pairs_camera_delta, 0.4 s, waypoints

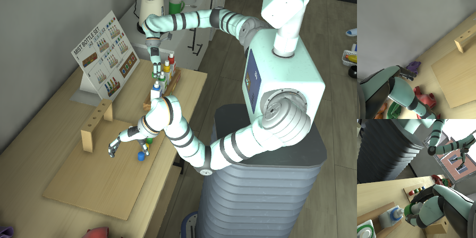R -98 -197 1643, -9 75 66, 13 66 -74, 23, tips 13 20 104, 20 55 105, 6 56 105. L -142 99 1119, -7 75 66, 100 4 6, 81, tips 13 10 103, 18 -89 104, 3 -89 105. Base. Camera 1926, 7 -75 -66

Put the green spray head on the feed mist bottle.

R: position x=+25 y=-34 z=+63 rotation rx=+1.6 ry=-12.3 rz=-11.9 grip=-14 thumb thumb_x=+1 thumb_y=+14 thumb_z=-4 index index_x=-1 index_y=-7 index_z=-3 middle middle_x=+0 middle_y=-7 middle_z=-2 | L: position x=+0 y=+1 z=+0 rotation rx=+0.0 ry=-0.1 rz=+0.0 | base forward=+0 left=+0 turn_left=+0.0
